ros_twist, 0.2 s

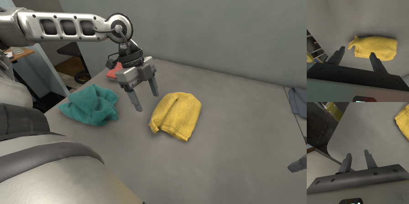R 303 -138 940, -5 8 -99, 49 87 5, 38. L 333 232 891, -2 -37 -93, 100 -4 0, 76. Base. Head 36 46. Camera 106 47 1180, 57 41 -72, 58 -81 0

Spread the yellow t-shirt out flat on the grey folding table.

right_twist: {linear: {x: 0.026, y: 0.161, z: -0.036}, angular: {x: 0.19, y: 0.11, z: -0.57}}
right_gripper: {position: 0.038}
left_twist: {linear: {x: -0.035, y: -0.041, z: -0.011}, angular: {x: -0.03, y: -0.02, z: -0.19}}
left_gripper: {position: 0.065}
cmd_vel: {linear: {x: 0.000, y: 0.000}, angular: {z: 0.00}}
head: {pan: 0.00, tilt: 0.00}
